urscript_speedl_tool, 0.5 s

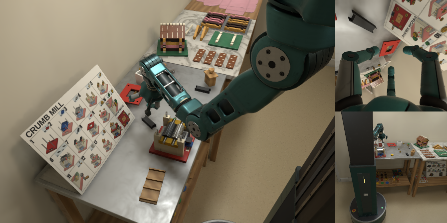R -109 682 800, -43 74 51, -67 -64 37, 64, tips 0 -40 152, 35 20 153, -35 20 152. Base. Camera 1700, 0 69 72, 100 0 0

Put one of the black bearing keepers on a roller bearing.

speedl(in_tool([-0.003, 0.010, 0.032, 0.00, -0.18, 0.67]), a=5)
rq_move(145)
set_thumb([0.000, 0.000, 0.000])
set_index([0.000, 0.000, 0.000])
set_middle([0.000, 0.000, 0.000])
set_base([0.000, 0.000, 0.000])
